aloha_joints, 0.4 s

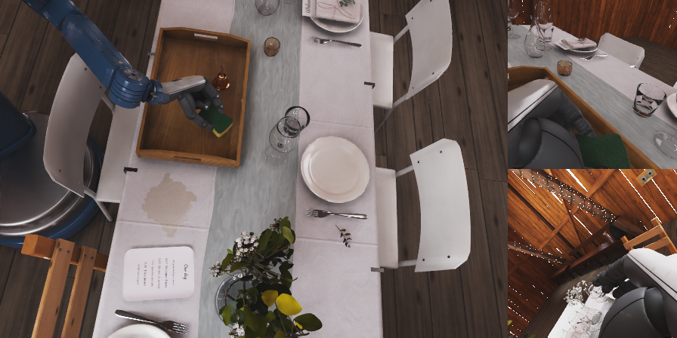R joints 10 15 -13 126 13 -48 90, 742 -87 403, 54 82 -17, 84 -55 2, 136, tips 21 -16 175, 30 148 177, 6 149 178, -18 150 173, -40 147 146. L joints -20 20 9 119 -29 -79 127, 524 598 74, 66 23 -71, 33 -94 0, 22, tips 20 -34 178, 21 -94 179, 9 -62 104, -14 -57 93, -30 -56 83. Torso joints 463. Camera 929 241 1101, -18 31 -93, 65 75 12
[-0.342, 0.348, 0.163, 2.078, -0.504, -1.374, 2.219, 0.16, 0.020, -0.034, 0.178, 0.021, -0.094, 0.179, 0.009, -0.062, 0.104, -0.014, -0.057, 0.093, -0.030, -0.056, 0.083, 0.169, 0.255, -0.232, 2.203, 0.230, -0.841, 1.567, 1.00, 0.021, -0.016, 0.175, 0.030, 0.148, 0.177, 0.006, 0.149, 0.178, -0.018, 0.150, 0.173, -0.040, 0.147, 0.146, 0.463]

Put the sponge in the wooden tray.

[-0.356, 0.334, 0.157, 1.997, -0.537, -1.298, 2.276, 0.05, 0.021, -0.042, 0.176, 0.022, -0.087, 0.178, 0.008, -0.062, 0.103, -0.014, -0.057, 0.093, -0.030, -0.056, 0.082, 0.167, 0.256, -0.231, 2.202, 0.230, -0.839, 1.566, 1.00, 0.021, -0.015, 0.175, 0.030, 0.148, 0.177, 0.006, 0.149, 0.178, -0.018, 0.150, 0.173, -0.040, 0.147, 0.146, 0.464]
